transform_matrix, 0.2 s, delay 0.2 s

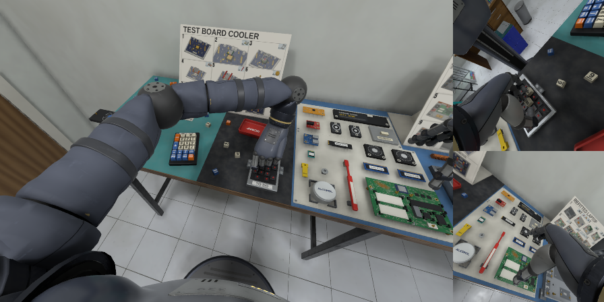R 400 -370 1038, 1 0 -100, 98 -17 1, 96, tips 15 -12 123, 21 106 124, 4 106 125, -13 107 122, -28 104 102. L 464 -48 882, 14 -6 -99, 93 -34 16, 23, tips 16 -20 107, 17 -73 107, 6 -43 74, -10 -40 66, -21 -39 59. Base. Camera 124 11 1336, 61 10 -78, 16 -99 0
right matrix: 0.173 0.985 0.006 0.400 0.985 -0.173 0.000 -0.370 0.001 0.006 -1.000 1.038; gripper: 0.096; thumb: 0.015 -0.012 0.123; index: 0.021 0.106 0.124; middle: 0.004 0.106 0.125; ring: -0.013 0.107 0.122; little: -0.028 0.104 0.102
left matrix: 0.343 0.928 0.145 0.464 0.939 -0.338 -0.056 -0.048 -0.002 0.155 -0.988 0.882; gripper: 0.023; thumb: 0.016 -0.020 0.107; index: 0.017 -0.073 0.107; middle: 0.006 -0.043 0.074; ring: -0.010 -0.040 0.066; little: -0.021 -0.039 0.059
base: 0.000 0.000 0.000

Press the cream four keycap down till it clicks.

right matrix: 0.172 0.985 0.005 0.400 0.985 -0.172 0.000 -0.370 0.001 0.005 -1.000 1.038
left matrix: 0.246 0.957 0.152 0.468 0.969 -0.241 -0.048 -0.045 -0.009 0.159 -0.987 0.888; thumb: 0.017 -0.020 0.107; index: 0.017 -0.073 0.108
